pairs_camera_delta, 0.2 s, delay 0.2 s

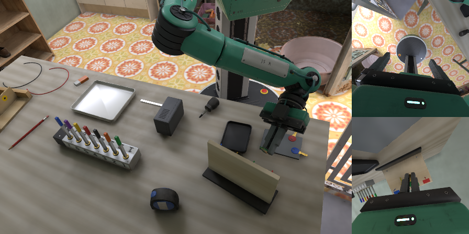R 242 84 664, -48 87 -13, 68 27 -68, 5. L 416 -390 732, 12 66 75, -98 21 -2, 110. Camera 659, -12 -66 -74

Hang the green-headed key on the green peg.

R: position x=-24 y=+17 z=-7 rotation rx=+0.1 ry=-17.3 rz=+7.8 grip=-5 | L: position x=+0 y=+0 z=+0
